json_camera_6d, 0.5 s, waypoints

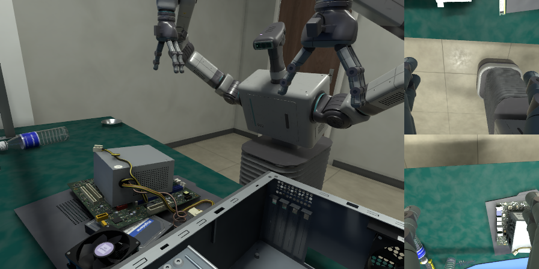R -127 -241 824, -4 95 32, 67 27 -70, 126, tips 0 -75 146, 12 74 147, -12 74 147. L 232 -84 464, -1 94 34, -67 -26 70, 126, tips 0 75 145, 12 -74 147, -12 -74 147. Camera 355, 5 -95 -31
{"right": {"position": [-0.127, -0.241, 0.824], "rotation": [0.743, -0.183, 0.643, 0.667, 0.266, -0.696], "gripper": 0.126, "thumb": [0.000, -0.075, 0.146], "index": [0.012, 0.074, 0.147], "middle": [-0.012, 0.074, 0.147]}, "left": {"position": [0.232, -0.084, 0.464], "rotation": [-0.743, 0.222, -0.631, -0.669, -0.262, 0.696], "gripper": 0.126, "thumb": [0.000, 0.075, 0.145], "index": [0.012, -0.074, 0.147], "middle": [-0.012, -0.074, 0.147]}}

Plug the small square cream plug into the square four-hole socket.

{"right": {"position": [-0.121, -0.243, 0.828], "rotation": [0.742, -0.174, 0.647, 0.668, 0.263, -0.696], "gripper": 0.126, "thumb": [0.000, -0.075, 0.146], "index": [0.012, 0.074, 0.147], "middle": [-0.012, 0.074, 0.147]}, "left": {"position": [0.228, -0.065, 0.467], "rotation": [-0.744, 0.241, -0.624, -0.669, -0.261, 0.696], "gripper": 0.126, "thumb": [0.000, 0.075, 0.145], "index": [0.012, -0.074, 0.147], "middle": [-0.012, -0.074, 0.147]}}
